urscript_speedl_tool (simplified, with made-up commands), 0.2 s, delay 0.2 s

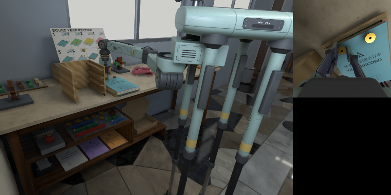R -285 460 1316, 0 100 0, 97 0 25, 23. Base. Camera 521, 3 42 91, 100 -6 0

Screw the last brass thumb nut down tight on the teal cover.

speedl(in_tool([-0.002, 0.000, 0.000, 0.00, 0.00, 2.09]), a=5)
rq_move(228)
set_base([0.000, 0.000, 0.00])
